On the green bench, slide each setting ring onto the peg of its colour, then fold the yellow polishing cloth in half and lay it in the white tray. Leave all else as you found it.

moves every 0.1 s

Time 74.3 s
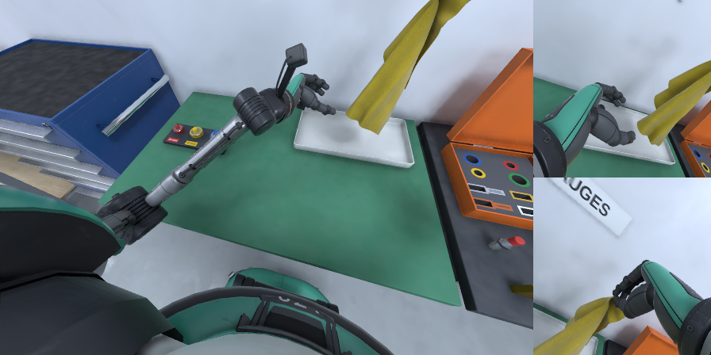C557 R576516351513583555518444581000t515532623i524544623m506541622r490543556l478542551e606548258 L536563345587545519516510402061t515492624i524415626m506415626r490460566l479461560e429585280 E516549

L520487484500487494500
L522496492499488494500e535512491
L520502499499490495500
L514503501
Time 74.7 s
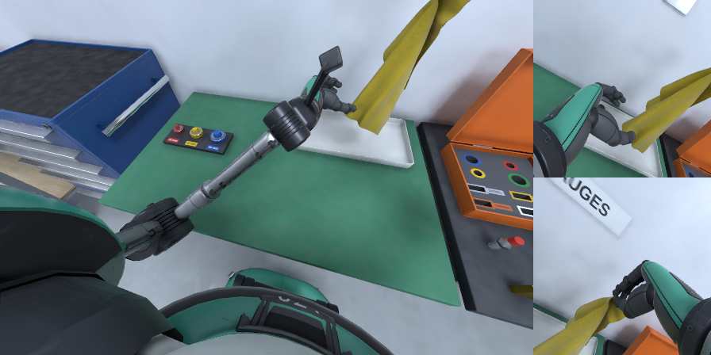C557 R576516351513583555518444581000t515532623i524544623m506541622r490543556l478542551e606548258 L545562343586539532532507405061t515492624i524415626m506415626r490460566l479461560e443590276 E516549

L509503501
L504501501
hold
hold
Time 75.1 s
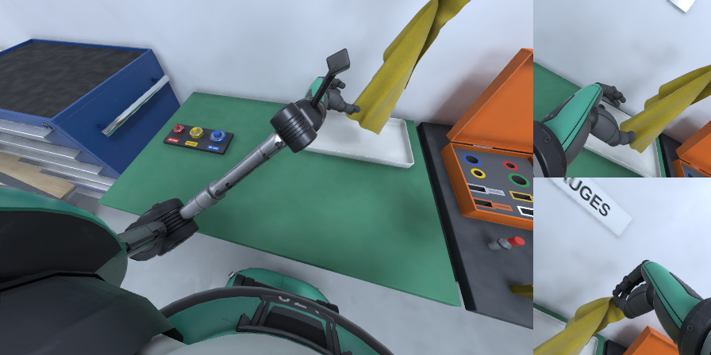C557 R576516351513583555518444581000t515532623i524544623m506541622r490543556l478542551e606548258 L546562343586539532532507406061t515492624i524415626m506415626r490460566l479461560e446591276 E516549

hold
hold
hold
hold
L506502500t500497500m500501500
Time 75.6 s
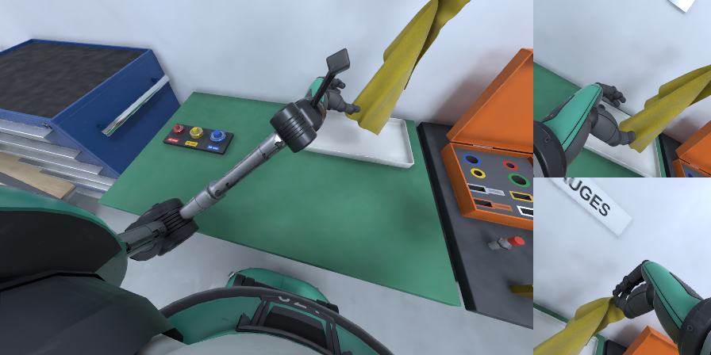C557 R576516351513583555518444581000t515532623i524544623m506541622r490543556l478542551e606548258 L546562343586539532532507406061t515492624i524415626m506415626r490460566l479461560e446591276 E516549

L512505501t501493500i499503500m500503500r500500499l500499499
L516507502t500498500i499500500m500501500r500501500l500499500e508496506
L519507503i500501500r500500501e506492512
L517507504r500500501l500500501e504490515
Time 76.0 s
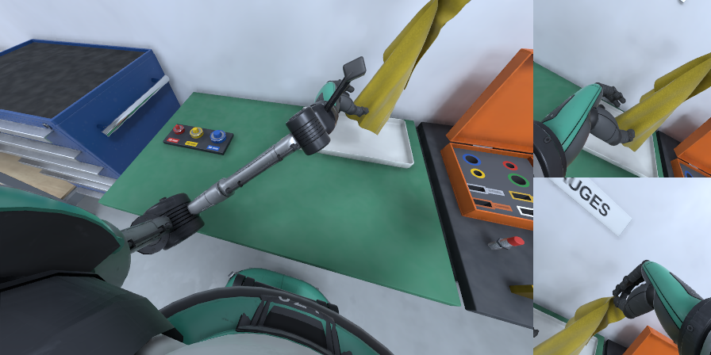C557 R576516351513583555518444581000t515532623i524544623m506541622r490543556l478542551e606548258 L553565344586539532532507406057t515488624i523416626m506417626r490460566l479460559e449589279 E516549

L514506504e503490514
L510505504t500501500e503494509
L507503503e505497504
L504502501e503499501
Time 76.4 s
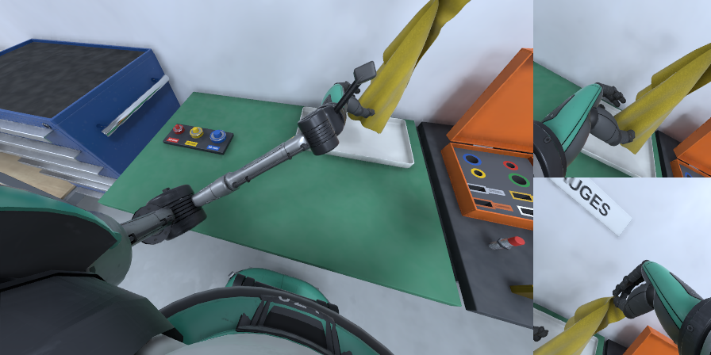C557 R576516351513583555518444581000t515532623i524544623m506541622r490543556l478542551e606548258 L558567346586539532532507406058t515489624i524416626m506416626r490460567l478461560e451586283 E516549

Le501499500
hold
hold
hold
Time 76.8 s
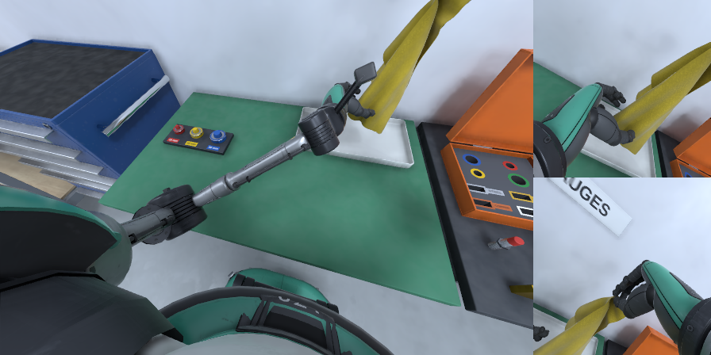C557 R576516351513583555518444581000t515532623i524544623m506541622r490543556l478542551e606548258 L558568346586539532532507406058t515490624i524416626m506416626r490460567l478461560e451586283 E516549

hold
Lt500499500m500501500
Lt500495500i500505500m500505500
hold
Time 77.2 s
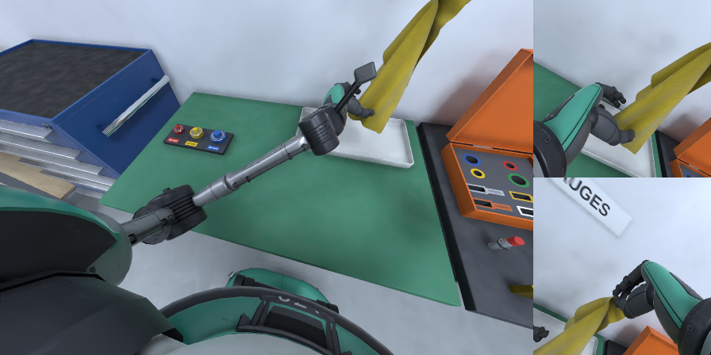C557 R576516351513583555518444581000t515532623i524544623m506541622r490543556l478542551e606549258 L558568346586539532532507406053t515487624i524419626m506419626r490460567l478461560e451586283 E516549

L501499500t500495500m500505500
Lt500496500i500505500m500506500
Lt500496500i500505500m500506500
Lt500496500i500506500m500506500
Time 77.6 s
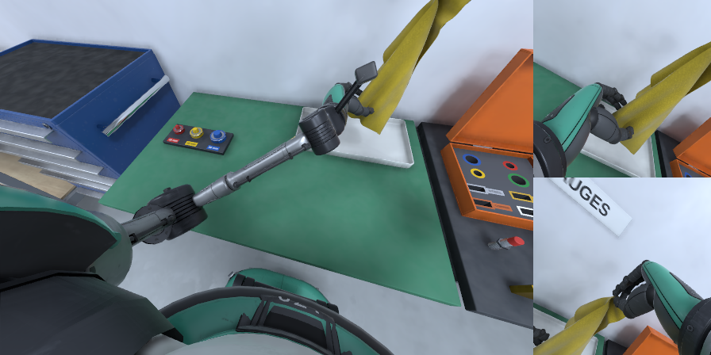C557 R576516351513583555518444581000t515532623i524544623m506541622r490543556l478542551e606549258 L558567346586539532532507406042t515482624i524425626m506426626r490460567l478461560e451586283 E516549

Lt500496500i500506500m500506500
Lt500496500i500506500m500506500
Lt500496500i500506500m500506500
Lt500496500i500506500m500506500
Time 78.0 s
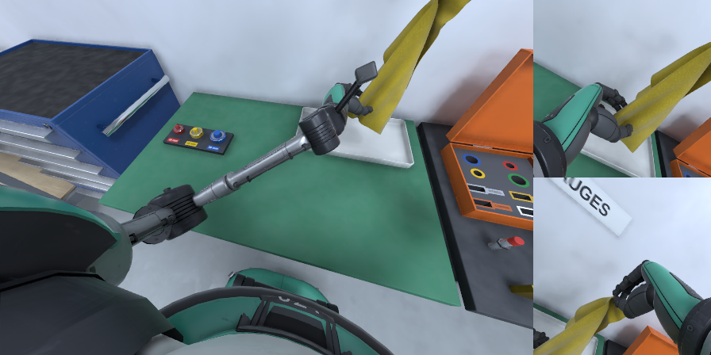C557 R576516351513583555518444581000t515532623i524544623m506541622r490543556l478542551e606548258 L558567346586539532532507406030t515478624i524432626m506433626r490460567l478461560e451586283 E516549

Lt500495500i500506500m500506500
Lt500495500i500506500m500506500
Lt500495500i500507500m500506500
Lt500495500i500507500m500506500
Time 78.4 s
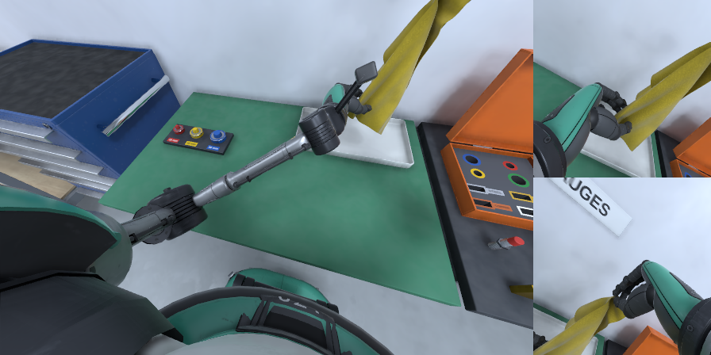C557 R576516351513583555518444581000t515532623i524544623m506541622r490543556l478542551e606549258 L558567346586539532532507406017t515472625i524440626m506440626r490460567l478461560e451586283 E516549

Lt500495500i500507500m500506500
Lt500495500i500507500m500506500
Lt500495500i500507500m500506500
Lt500495500i500507499m500506500
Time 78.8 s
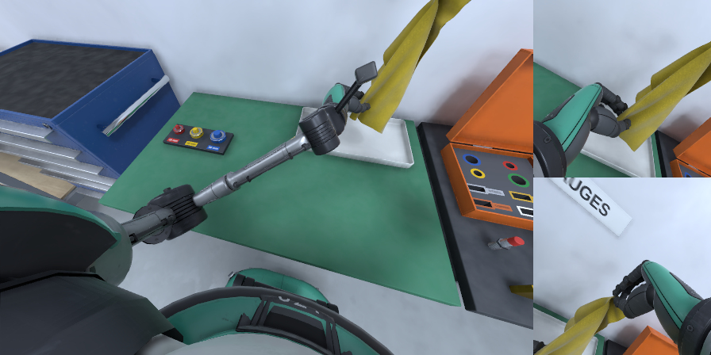C557 R576516351513583555518444581000t515532623i524544623m506541622r490543556l478542551e606549258 L558567346586539532532507406004t515466625i524448626m506448626r490460567l478461560e451586283 E516549

Lt500494500i500507498m500506499
Lt500494500
Lt500493499i499503499m500504499
Lt500491497i498504499m500505498r500500499l501500499
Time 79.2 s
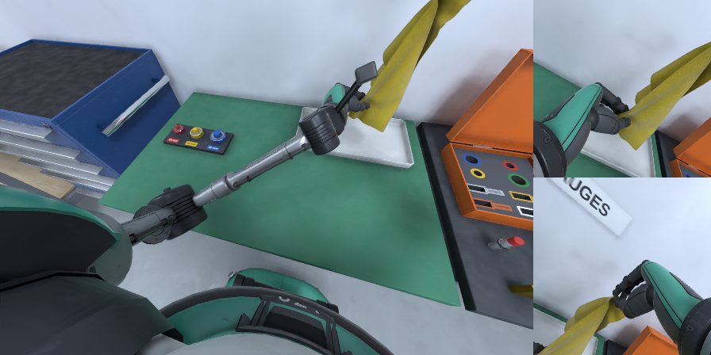C557 R576516351513583555518444581000t515532623i524544623m506541622r490543556l478542551e606549258 L558567346586539532532507406000t515465626i525450626m506450627r490460567l478461560e451586283 E516549

Lt502479492i496510496m499511494r500500497l501500498
Lt503469486i494515493m498516491l501500497
Lt504466485i494515493m497516490r500500497
Lr500500497l500500497
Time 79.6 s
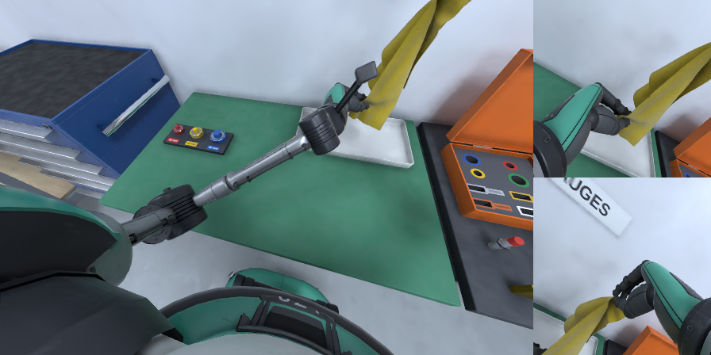C557 R576516351513583555518444581000t515532623i524544623m506541622r490543556l478542551e606549258 L558567346586539532532507406000t514464625i525454624m506452626r490460563l479461557e451586283 E516549

Li494512494r500500497
L500501500r500500497l500500498
Li494514493r500500497l501499498
Ll501499498
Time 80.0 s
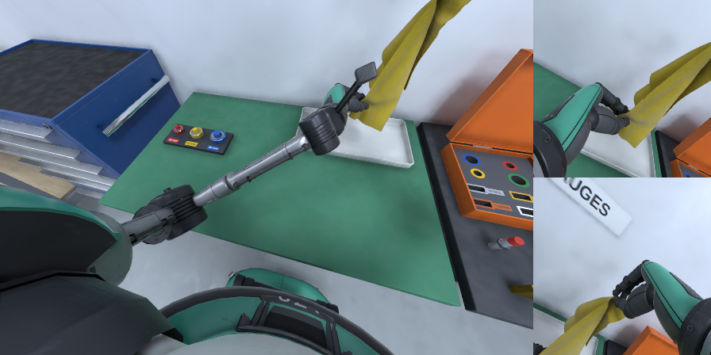C557 R576516351513583555518444581000t515532623i524544623m506541622r490543556l478542551e606549258 L558568346586539532532507406000t514463625i524452625m506452626r490460560l479460554e451586283 E516549

L501500500r500499497l500499498
Ll500500498
Ll500500498
L500500500r500499499l500499498e497497505
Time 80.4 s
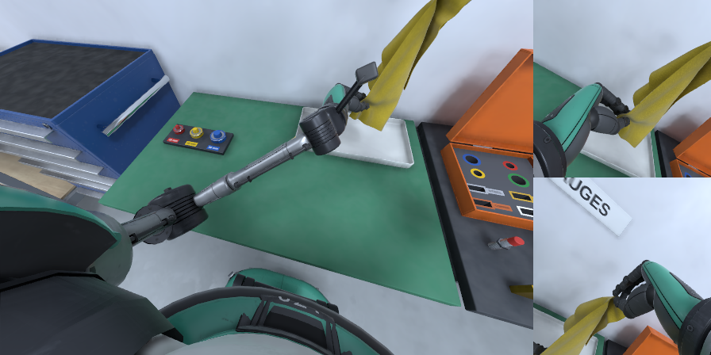C557 R576516351513583555518444581000t515532623i524544623m506541622r490543556l478542551e606549258 L559568346586539532532507406000t514463625i525452625m506452626r490459557l479459552e452586283 E516549

Le497496506
R500499500 Lr499499499
L501500500r499499499
hold
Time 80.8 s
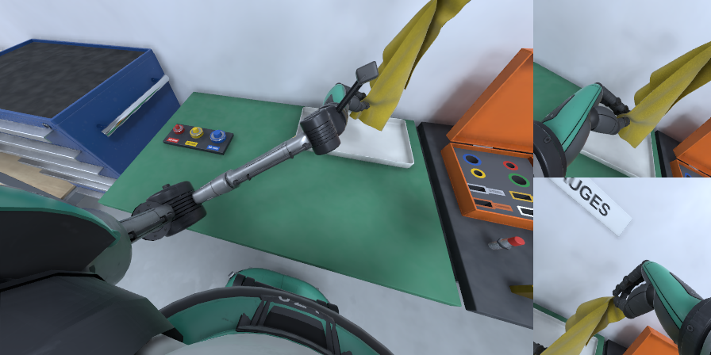C557 R576516351513583555518444581000t515532623i524544623m506541622r490543556l478542551e606548258 L559568347586539532532507406000t514463625i525452625m506452626r490458556l478458551e451585284 E516549

Lr500498499
hold
hold
hold
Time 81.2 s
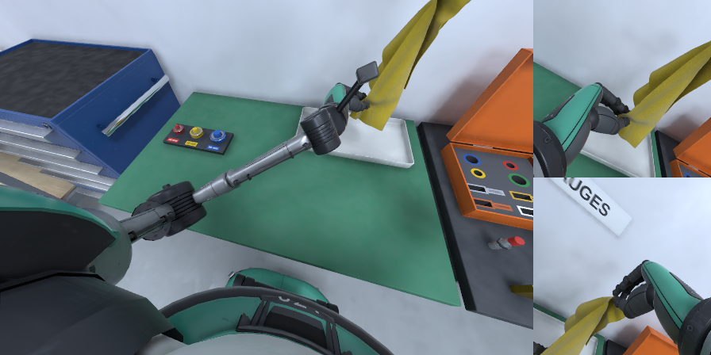C557 R576516351513583555518444581000t515532623i524544623m506541622r490543556l478542551e606548258 L559568347586539532532507406000t514463625i525452625m506452626r490457556l478458551e451585284 E516549

hold
hold
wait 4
R502501500 L498499501501500502500
R505502501 L497499504501500504500
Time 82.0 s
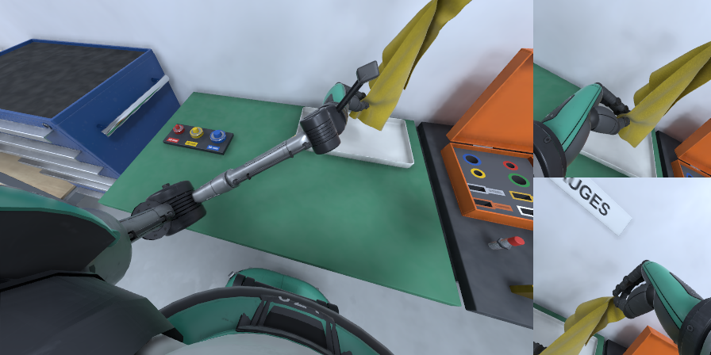C557 R576516351513583555518444581000t515532623i524544623m506541622r490543556l478542551e606549258 L558568347585541532532509406000t514463625i525452625m506452626r490457556l478458551e451585284 E516549

R507504502 L496498507502501506500
R509505504499501501500 L495498509502502508500
R510507506 L495498511502502509500
R511508507499500500500 L495498514503502509500
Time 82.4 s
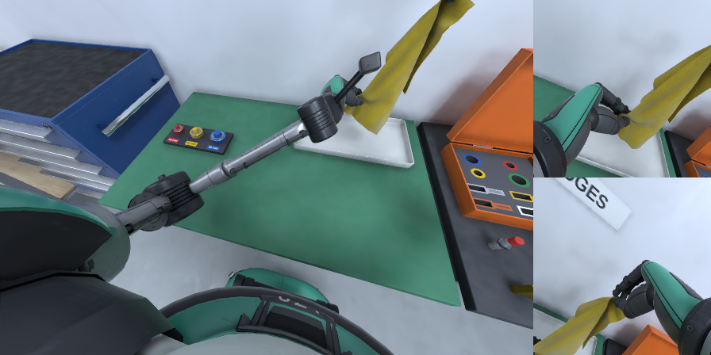C557 R580519353512583554519445581000t515532623i524544623m506541622r490543556l478542551e607550257 L556567351581550532528515405000t514463625i525453625m506452626r490457556l478458551e450582288 E516549

R512510508498500500500 L495498516503502510500e496485515
R513512510 L495497517503502512500
R513514512498501501500 L495496519503502512500
R514515512 L495497520503502513500
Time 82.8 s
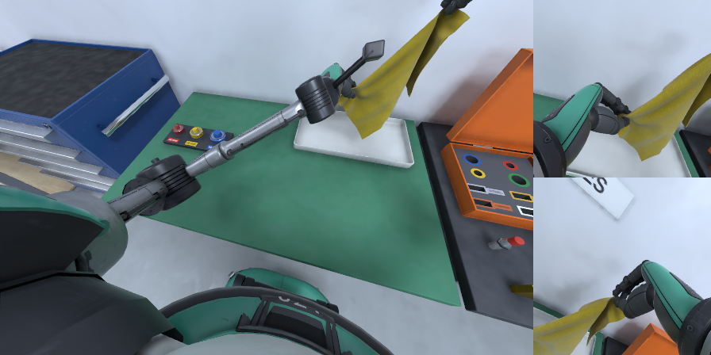C557 R586525358512585551520447583000t515532623i524544623m506541622r490543556l478542551e607551256 L554567359572562532522523405000t514463625i525453625m506452626r490457556l478458551e449575294 E516549

R513516513499501500500 L496497521504503513500
R514517513498501500500 L497497521504503514500
R513519514 L497497522504503514500
R513520514499500501500 L497497523504503514500
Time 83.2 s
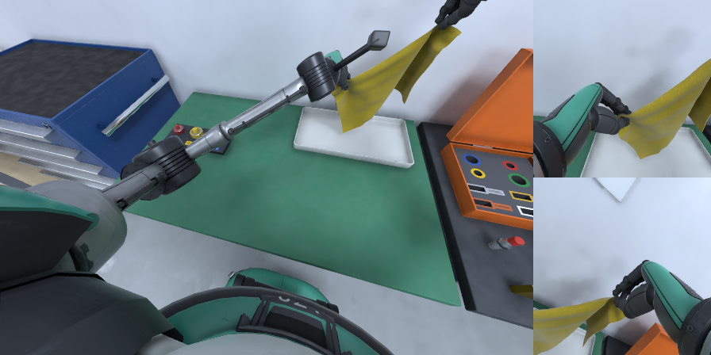C557 R591532363512586549521449584000t515532623i524544623m506541622r490543556l478542551e607553255 L552566368561572532513531406000t514463625i525453625m506452626r490457556l478458551e450568300 E516549

R513521515498501501500 L498497523504502514500
R512522515498501500500 L499497522504502514500
R511523514 L500498521504503514500e509479510
R511523514499500500500 L500497521504503514500
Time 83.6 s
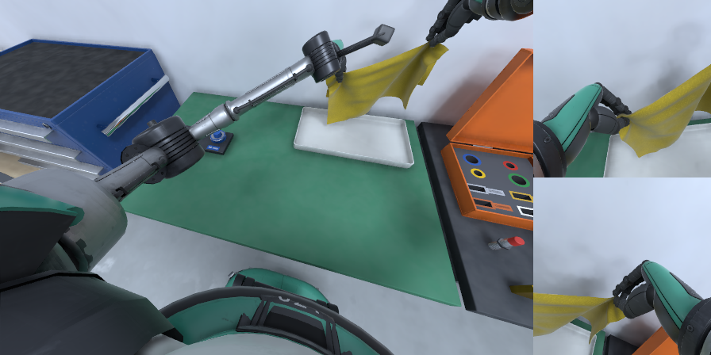C557 R597543370512588547522452585000t515532623i524544623m506541622r490543556l478542551e605555256 L551566379544583534500538408000t514463625i525453625m506452626r490457556l478458551e454560304 E516549

R510522513498501501500 L500497520504502513500
R508522513 L501498519503502513500
R508522512499501500500 L501498518503502512500
R507521511498500500500 L502497516503503511500
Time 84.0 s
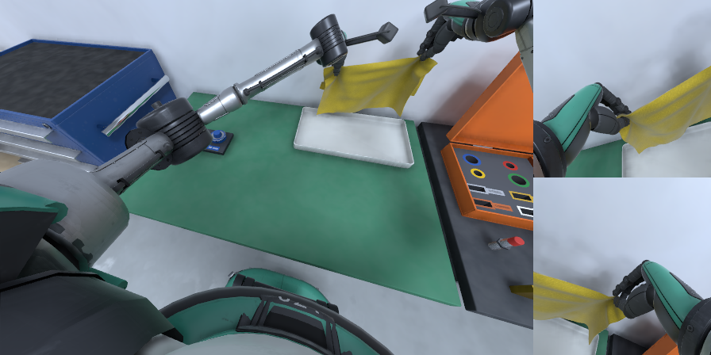C557 R601553376512589544523455586000t515532623i524544623m506541622r490543556l478542551e603556257 L551566387529588537489541410000t514463625i525453625m506452626r490457556l478458551e460552307 E516549

R505519510 L502497515503502511500
R504517509499501500500 L502496513503502510500
R504516507 L502497510503502509500
R503513506 L502497509503501508500
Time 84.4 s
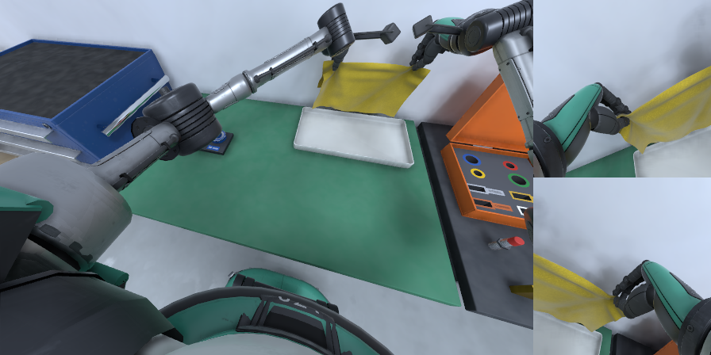C557 R603560379512590542524456587000t515532623i524544623m506541622r490543556l478542551e601557259 L551565392518590539481542411000t514463625i525453625m506452626r490457556l478458551e466546307 E516549

R502510504499500500500 L502496506503501506500
R502507502 L500496504502501505500
R501503500
L499498500
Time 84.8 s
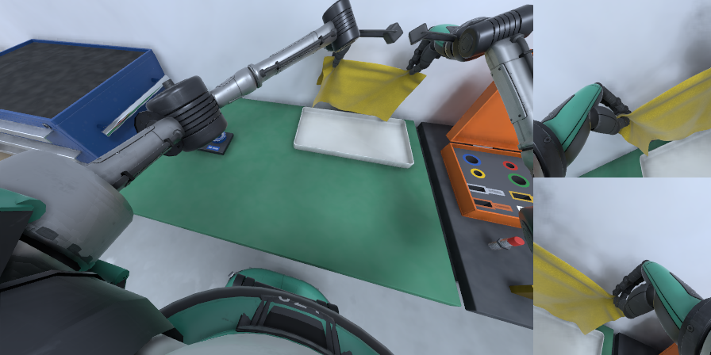C557 R603563380511590541524457587000t515532623i524544623m506541622r490543556l478542551e600558259 L551563394512590541476543413000t514463625i525453625m506452626r490457556l478458551e469544307 E516549

hold
hold
hold
hold
